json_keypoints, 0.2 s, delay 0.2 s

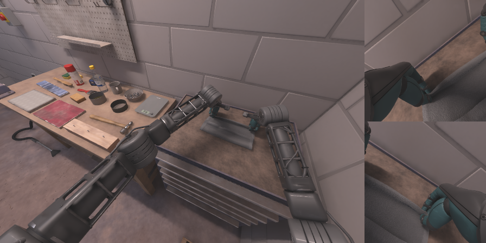R 764 -133 95, 1 0 -100, 100 -10 1, 3, tips 17 42 121, 21 60 124, 4 60 124, -13 58 122. L 786 73 98, 2 0 -100, -99 10 -2, 3, tips 15 -35 126, 21 -54 127, 4 -52 127, -12 -53 121. Base. Head 24 47. Camera 234 32 595, 62 28 -73, 41 -91 0
{"right": {"points": [763.0, -133.1, 214.5, 752.3, -132.3, 94.4, 775.7, -134.6, 94.6], "thumb": [16.7, 41.7, 121.1], "index": [21.0, 59.8, 123.9], "middle": [3.6, 60.5, 124.4], "ring": [-12.6, 57.5, 121.6]}, "left": {"points": [784.2, 73.3, 217.8, 775.1, 74.1, 97.6, 797.5, 71.9, 98.0], "thumb": [14.7, -35.5, 125.6], "index": [21.4, -53.7, 126.6], "middle": [4.1, -52.4, 126.7], "ring": [-12.1, -52.8, 121.4]}, "base": [0.0, 0.0, 0.000], "head": [0.420, 0.819]}

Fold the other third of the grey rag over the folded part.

{"right": {"points": [753.9, -132.0, 226.9, 744.7, -131.2, 106.9, 764.6, -133.2, 107.0], "thumb": [16.7, 48.7, 119.1], "index": [20.1, 52.8, 122.2], "middle": [4.6, 56.3, 123.5], "ring": [-12.6, 56.5, 121.6]}, "left": {"points": [774.5, 75.4, 226.8, 765.9, 76.3, 106.7, 785.8, 74.3, 106.9], "thumb": [16.9, -58.9, 117.3], "index": [19.8, -40.0, 121.2], "middle": [4.1, -44.3, 122.9], "ring": [-12.1, -46.8, 121.4]}, "base": [0.0, 0.3, 0.000], "head": [0.417, 0.820]}
